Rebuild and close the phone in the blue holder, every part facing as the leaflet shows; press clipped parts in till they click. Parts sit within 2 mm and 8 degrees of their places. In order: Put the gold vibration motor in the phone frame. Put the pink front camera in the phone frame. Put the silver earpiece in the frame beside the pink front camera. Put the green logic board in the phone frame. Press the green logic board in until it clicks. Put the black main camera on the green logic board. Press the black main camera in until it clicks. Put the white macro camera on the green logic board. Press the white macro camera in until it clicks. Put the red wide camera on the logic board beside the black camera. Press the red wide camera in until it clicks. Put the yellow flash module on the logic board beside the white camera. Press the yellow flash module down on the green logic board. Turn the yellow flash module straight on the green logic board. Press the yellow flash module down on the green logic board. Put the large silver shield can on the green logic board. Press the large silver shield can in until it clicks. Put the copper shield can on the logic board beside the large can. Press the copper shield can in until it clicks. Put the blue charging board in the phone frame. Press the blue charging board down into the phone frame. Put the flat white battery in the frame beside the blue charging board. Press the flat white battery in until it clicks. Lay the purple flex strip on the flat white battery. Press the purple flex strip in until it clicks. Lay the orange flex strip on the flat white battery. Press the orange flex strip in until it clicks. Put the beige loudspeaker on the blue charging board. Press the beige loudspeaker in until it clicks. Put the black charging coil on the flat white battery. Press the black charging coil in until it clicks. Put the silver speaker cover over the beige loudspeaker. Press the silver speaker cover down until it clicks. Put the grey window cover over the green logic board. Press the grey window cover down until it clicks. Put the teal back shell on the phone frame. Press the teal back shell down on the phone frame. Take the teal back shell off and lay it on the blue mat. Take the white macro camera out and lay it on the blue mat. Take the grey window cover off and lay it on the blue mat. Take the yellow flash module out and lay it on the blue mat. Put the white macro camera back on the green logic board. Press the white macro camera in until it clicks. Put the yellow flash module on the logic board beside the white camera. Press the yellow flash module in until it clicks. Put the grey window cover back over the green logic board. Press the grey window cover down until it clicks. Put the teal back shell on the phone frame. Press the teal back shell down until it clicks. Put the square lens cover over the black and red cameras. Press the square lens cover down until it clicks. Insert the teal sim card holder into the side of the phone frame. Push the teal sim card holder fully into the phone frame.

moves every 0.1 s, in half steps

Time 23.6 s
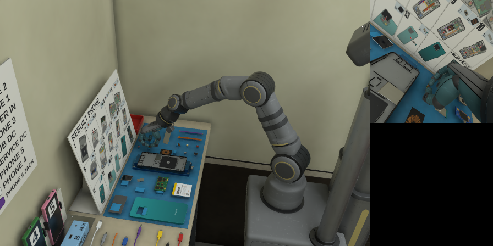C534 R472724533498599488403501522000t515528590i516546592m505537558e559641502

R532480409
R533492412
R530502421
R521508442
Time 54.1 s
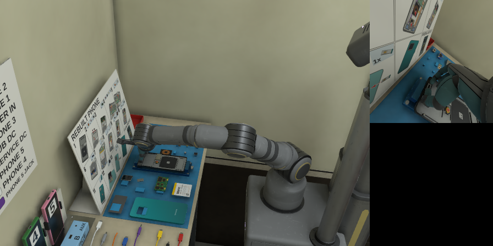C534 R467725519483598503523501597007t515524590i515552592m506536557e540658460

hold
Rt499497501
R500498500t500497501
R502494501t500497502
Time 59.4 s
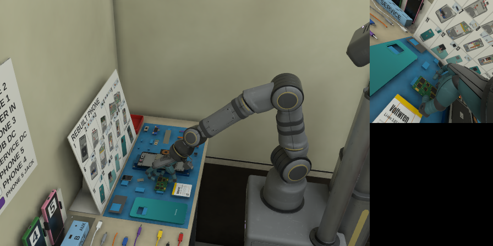C534 R485726488499599488401501517029t513511591i513568592m506536562e574632483

R497516501
R497516501
R499512502
R500508500
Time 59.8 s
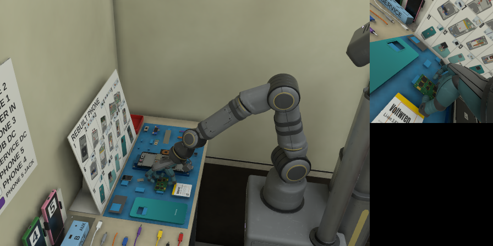C534 R485729488499599487401501517029t513511591i513568592m506536562e571633483

R500504500
hold
R499502502
hold
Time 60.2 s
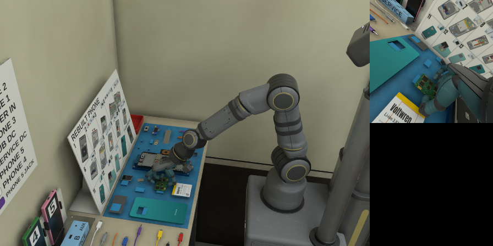C534 R485729488499599487401501517029t513511591i513568592m506536562e571633483

hold
Rt501503500i501497500
Rt501506500i501495500
Ri501495500
Ri500495500
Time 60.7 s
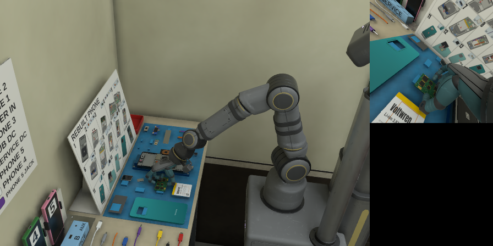C534 R485729488499599487401501517023t514515591i514564592m506536562e571633483

hold
Rt500499500i500499500
Ri500498499
Rt500501499i501496499m500500498
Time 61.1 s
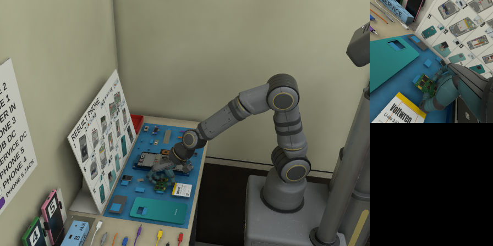C534 R485729488499599487401501517021t514515591i514561591m506536562e571633483

Rm500500497
R500496500t500504499i501495499
R499490502t500505499i501494499m500500497
R498476508m500500497
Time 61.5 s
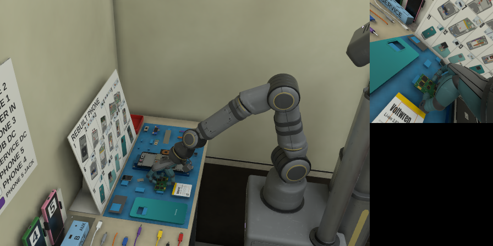C534 R485728488499599487401501517021t514515591i514561592m506536558e571633483

R492464516
R480454542m500500497
R467454567
R458468589
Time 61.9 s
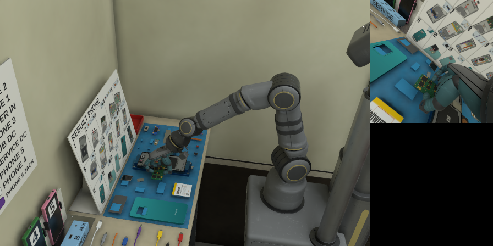C534 R481721496499599487401501517021t514516591i514561592m506536555e572633484

R454484596m500501498
R457502591
R464512579
R476518553
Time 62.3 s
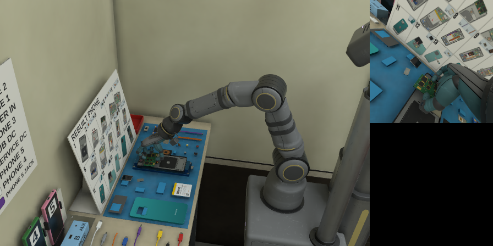C534 R474721512500599487401502516021t514516591i514561592m506537553e563636487

R486518529
R494512513
R498508506
R497504503502502501500
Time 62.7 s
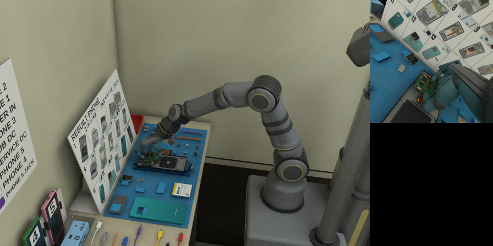C534 R473723514499599487401501517021t513516591i514561592m506537553e560637489

hold
hold
hold
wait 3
R499502502499504502500
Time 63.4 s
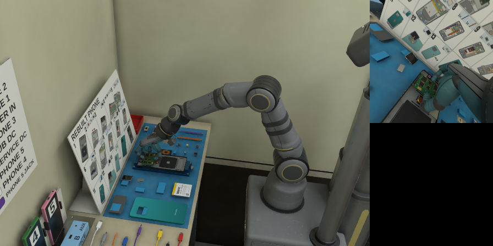C534 R472723514499599488401501517021t513516591i515560592m506537553e560637489

R499504502499508504500t502505498m500501499
R499504502499510504500
R499504504499510504500
R499506502
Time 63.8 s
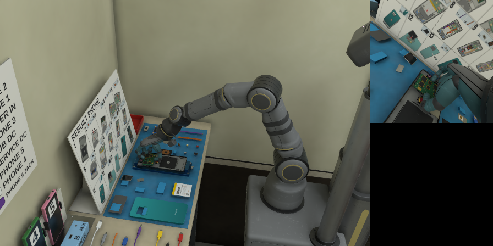C534 R472724515496599487402499522020t514516591i515559592m506538552e560637489

R499506502499504502500t500505498i500495498
Rt499504499i500496499m500499501
Ri500497499m500499502
Rt500502499m500499503
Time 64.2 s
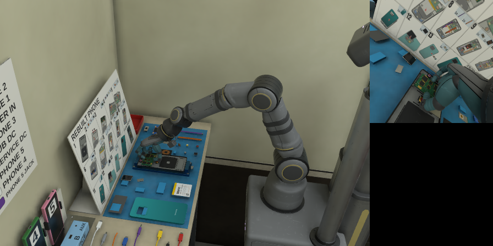C534 R472724515495599487403498524019t514517591i514559592m506537553e560637489

Ri500497499m500499503
Rt500501499i500498499m500500503
Rm500500503
R497504501500496500500m500500503
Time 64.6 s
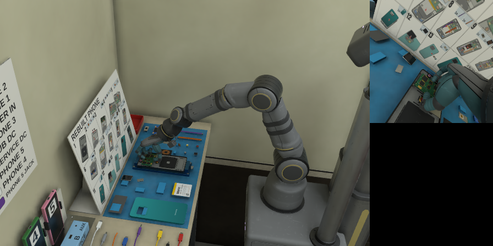C534 R472724515495599487403498524019t514517591i514559591m506537556e560637489

R499502502500492500500t500502500i501497500
R499502502500490500500t500504499i501496499m499500500
R497502501500490500500i500495499m500500498
Rt499503499i500496499
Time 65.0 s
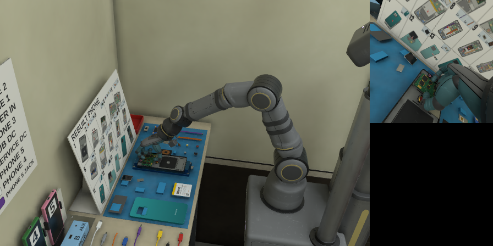C534 R472724515495599487402498519019t515517591i514559592m505537558e560637490

R497504501
Rt499502499i501497499
Rm500500501
Rt498501499i500498499
Rm500500502
Ri500498500m500500502
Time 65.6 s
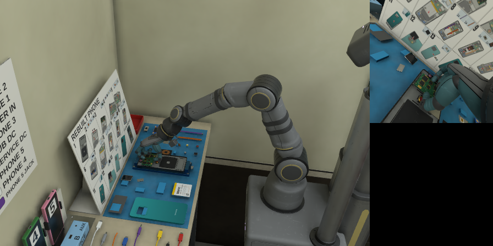C534 R472724515495599487402498518019t514516591i514559591m505537558e560637490

hold
R499502502500494500500t499503499i501497499
R499502502500492500500m500500499
R499502502500492500500
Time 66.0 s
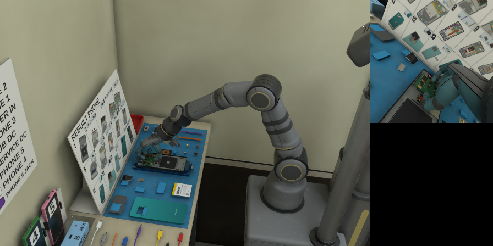C534 R472724515496599487401498515019t514517591i514559591m505537559e560637490

R499504502t498502499i500497499
Rt498501499
Ri500498500m500500501
hold
Rt498502500i500497500
Rt498503499i500496499m500500499
Rt499502499i501497499
Rt500501500i501499500m500500499
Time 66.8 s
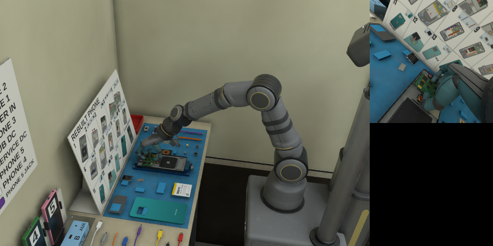C534 R473724515496599487401498514019t515517591i514559591m506537558e560638491

Rt500499500i500501500m500500501
Rt500498500m500500501
Rt499497500i499503500
Rt499496500i499504500
R500502500t497495500i499506500
Rt497494500i499506500
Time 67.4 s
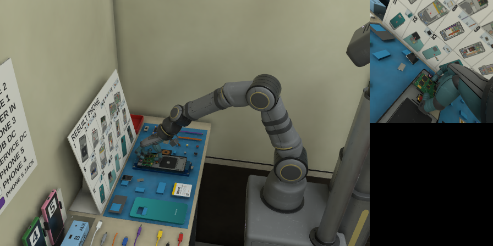C534 R472724515496599487401498514022t514515590i514561591m505537559e560638491

Rt498495500i500504500
Rt500495500i500501500
Rt501496500i500499500
R500500500t502496500
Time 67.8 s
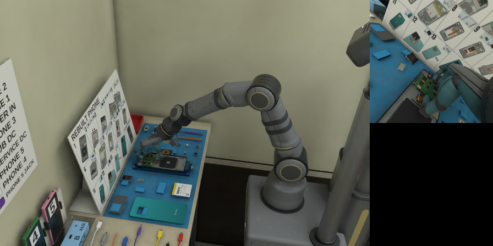C534 R472724515496599487401498514028t512511591i513566591m505537559e560638491

R503496499499500497500t501500500i500498500m500500504
R504490499499498496500t502508500i501493501
R509484499500498494500t501511500i501489501
R513484500500498487500t501511500i501490501
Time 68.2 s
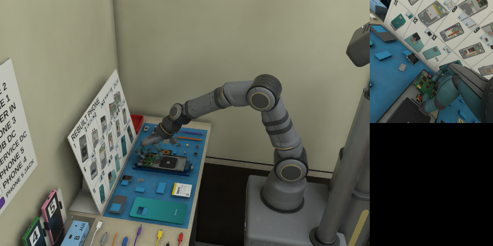C534 R473723515498599487401500513020t514516591i514559592m505537563e560637490

R518488502499498483500t501508500i501495500
R520494502498498480500t501505500i501497500
R520496502499498483500t500505499
R516498501501500485500t499495499i500497499m500500499
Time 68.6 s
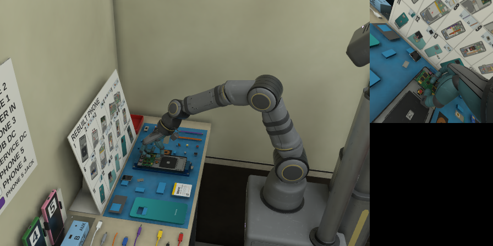C534 R476721515508599486401509512010t515523591i515554592m505537563e561637489

R510498501501500490500t500498500i500499500
Rt500501500
R502500501t500503499i500498499
Rt500501500i500501500m500500501
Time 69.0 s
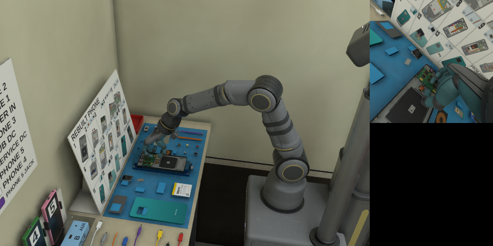C534 R478721515513598487402515512008t514524590i515552592m506537562e560637488

Ri500500499
Rt501502500i500501500
R499502502498498499500
R499506502t500502500
R499512502498496499500
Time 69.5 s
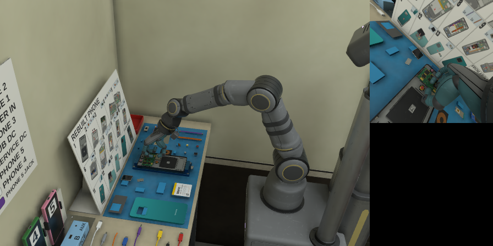C534 R479722515514598486402515511007t515526590i515552591m506537563e560637488

R500516500
R500516500
R500518500
R502522501
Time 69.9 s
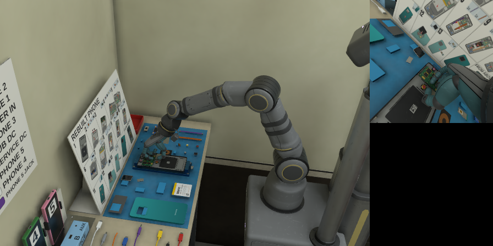C534 R478724515513598486402515510006t514526590i515552591m506537563e559638489

R504528501e488506498
R504532499i499502502
R504530499
R504530499499498496500
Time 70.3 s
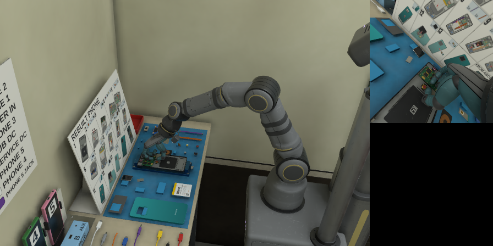C534 R478725515511598486401513510005t515526590i516550588m506537563e558638489

hold
R506526500i499504504
R504516499i498505505
R504506499
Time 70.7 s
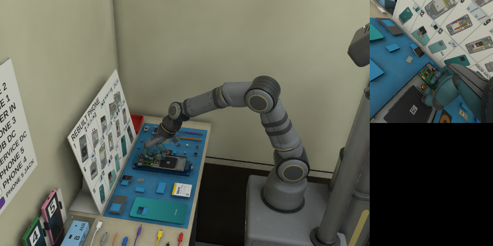C534 R478725515511598486401512509005t515526590i516550588m506537563e558638489

R504496499i498506506
R502488501i498506506
R500482500i498506505
R499478502
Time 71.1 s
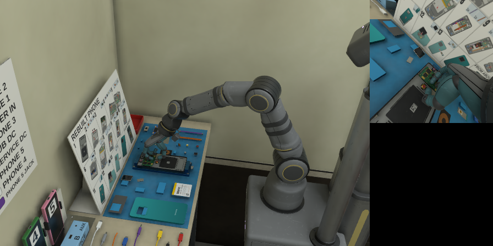C534 R479723515513598486401515509007t514526591i514554594m506537563e559638488

R497480501i499504502
Ri500498498
Ri501496497
Ri501496496
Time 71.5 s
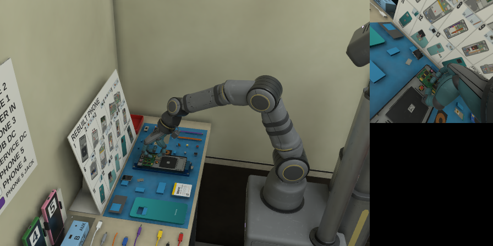C534 R479721515513598486402515509008t514526591i514555594m506537563e560637488

hold
R504500501t500498500i500501499
R515500507500502500500
R530500516501504503500
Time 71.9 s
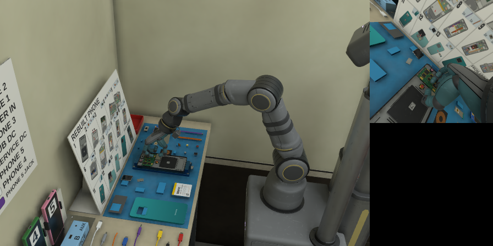C534 R480721515513598486402515510009t514524591i514555592m506537563e561637488

R556502529500506506500
R576502538501508509500
R593502543501510509500
R598502547503510509500
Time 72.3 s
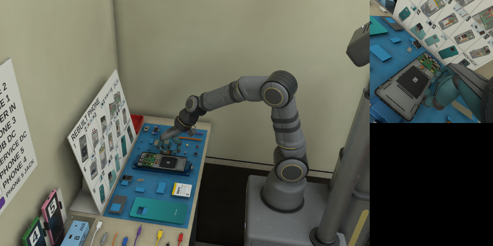C534 R494721522507599486402509515010t514524591i514555592m506537563e570633489

R598506547501510509500
R596508546501510509500
R584512540501508509500
R571512534502508507500
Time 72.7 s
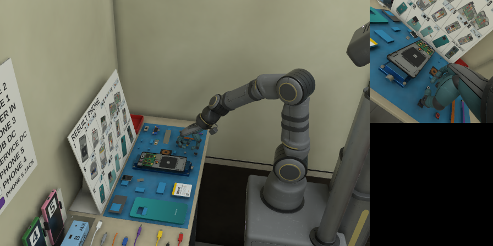C534 R508722529501599487402503520010t514524591i514555592m506537563e581631489

R547514524
R527512513
R512510508500500500500
R507506504
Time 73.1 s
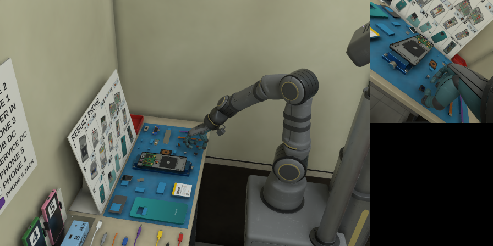C534 R515725532499599488402501522010t514524591i514555592m506537563e584631489

R503504503
hold
hold
hold
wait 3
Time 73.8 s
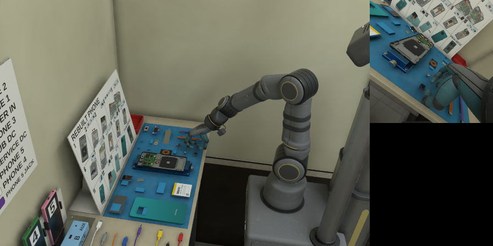C534 R516725532499599488402501522010t514524591i514555592m506537563e583631489

R499506491500502500500
R497514484502502501500
R497518484
R499518491
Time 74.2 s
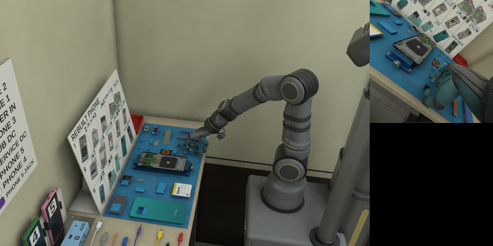C534 R515727530498599489403501523010t514524591i514555592m506537563e584631489

R499512497
R500508500
R499504502
hold
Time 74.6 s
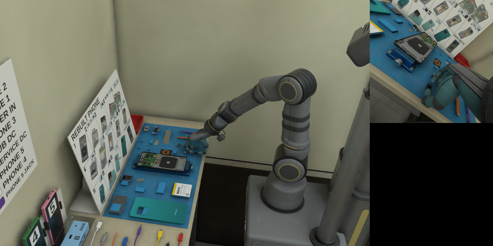C534 R515729530498599489403501523010t514524591i514555592m506537563e582631489

hold
hold
Rt500505500i500495500
hold
Ri501495500
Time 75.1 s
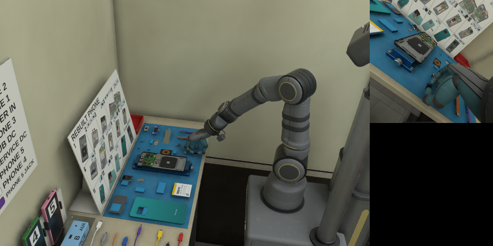C534 R515729530498599489403501523005t514527591i515552592m506537563e582631489

Ri500496500
Rt500498500i500499500
Rt500499499i500497498m500500499
Rt501501498i501496497m500500497
hold
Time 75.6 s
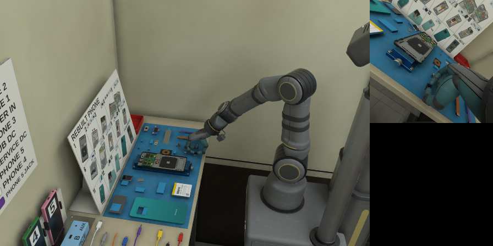C534 R515729530498599489403501523004t514527590i515549591m506537562e582631489

Rt501503499i501496499m500500497
R498496499t500504499m500500497
R494486498
R485476495m500500497
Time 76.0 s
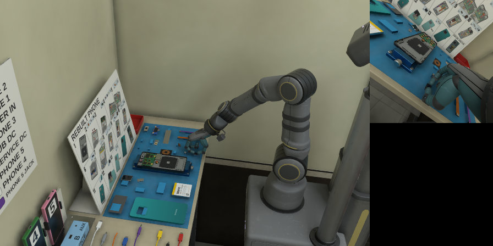C534 R515728530498599489403501523004t515527590i516548592m506537558e583631489

R463468490i500496498
R437468481
R414472472m500500498
R402478466
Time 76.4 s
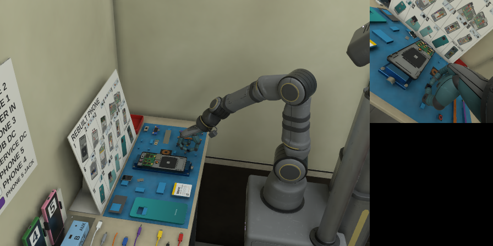C534 R506723527499599489403501523004t515527591i515548592m506537556e581631488

R395484461
R394488459
R395492455
R399496454
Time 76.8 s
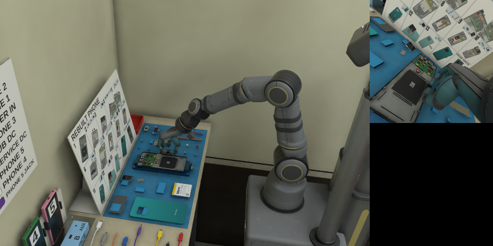C534 R487720520499599489403501523004t515527591i515548592m506537555e571633488

R407502457499498502500
R420506461
R440508470
R461508479
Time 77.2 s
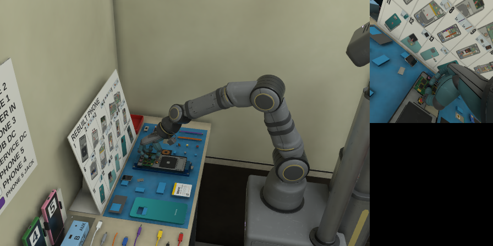C534 R472721512499599488402501522004t515527591i515548592m506537555e561637487

R478508489
R489506494
R494504498
R498502499
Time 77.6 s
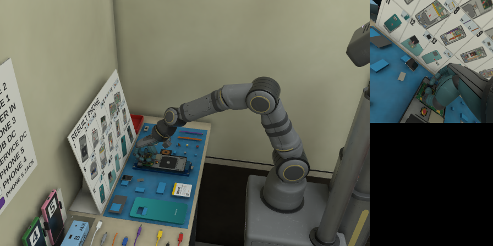C534 R469722511498599488402501522004t515527591i515548592m506537555e559638487

hold
hold
hold
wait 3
R497500501497500495500
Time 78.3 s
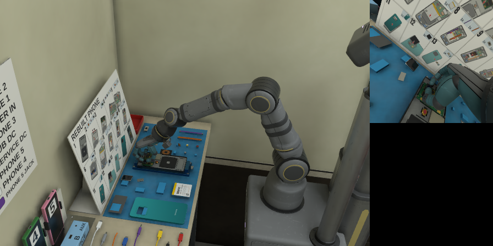C534 R469723511498599488402501522004t515527591i515548592m506537555e559638487

R497502501497500491500
R497502501496500488500
R499502502497502489500
R499502504497502489500e485508489
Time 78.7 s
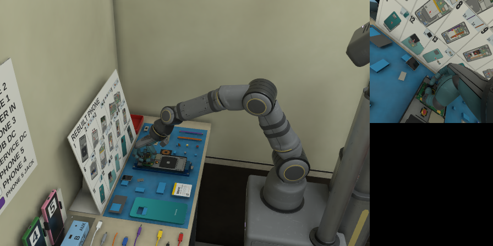C534 R469723511505599486403508522004t515527591i515548592m506537555e556639486

R499502502497500491500
R499504502498500493500
R499504502
hold
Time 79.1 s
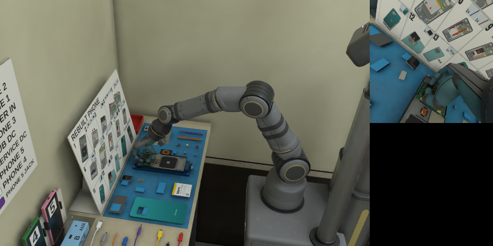C534 R469724511509598485403512523004t515527591i515548592m506537555e554640485

hold
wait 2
Rt500502499i500498499
Rt500499500i500499500
Ri500501500
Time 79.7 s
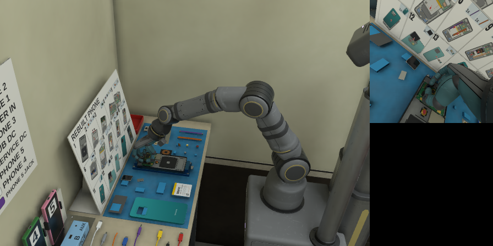C534 R469724511509599485403512523004t515526590i515548592m506537555e554640485

Rt500498500i500502500
Rt500497500i500504500
Rt500497500i499504500
Rt500499500
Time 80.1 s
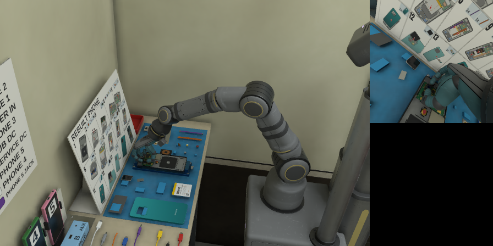C534 R469724511509599485403512523008t515523590i515551591m506537555e554640485

Ri499503501
R500498500
R500494500i499503501
R504488499498498499500t500501500i500501500m500500508
R509480497499498497500t500503499i500497499m500500506
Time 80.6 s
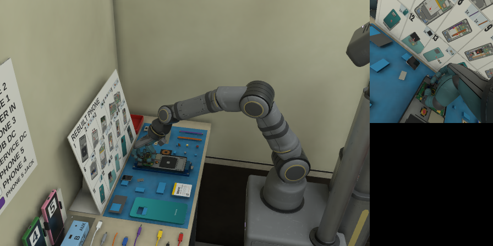C534 R469723511509598485403512522009t515524590i515554592m506536556e555640485

R518478497499498496500t500504498i501495498m500500502
R521482494500498494500t500501500i500499500m499500503
R518492495t500500501i500502501m500500502
R511496497m500500502
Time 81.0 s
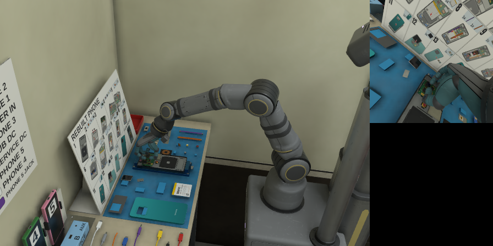C534 R472720510512598485403515521005t515526590i515551591m505536561e558638484

R504498501500498500500m500500501
Rm500500501
hold
hold
